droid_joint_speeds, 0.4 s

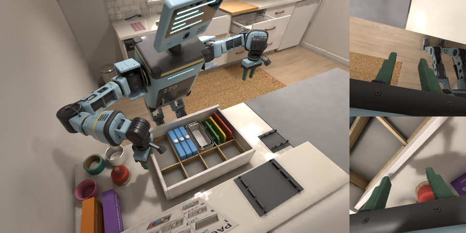R joints 123 70 -91 114 -84 96 -3, 437 -361 144, -1 0 -100, 74 -67 -1, 64. L joints 131 91 -83 136 107 -106 39, 300 390 196, 0 0 -100, -14 -99 0, 41. Torso joints 426. Base. Camera 825 -419 802, -60 32 -73, 52 85 -6

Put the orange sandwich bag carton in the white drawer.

[-0.07, 0.18, 0.05, -0.48, -0.10, 0.04, 0.04, 0.42, 0.00, 0.00, 0.00, 0.00, 0.00, 0.00, 0.00, 0.63, 0.000, 0.000, 0.000, 0.000]
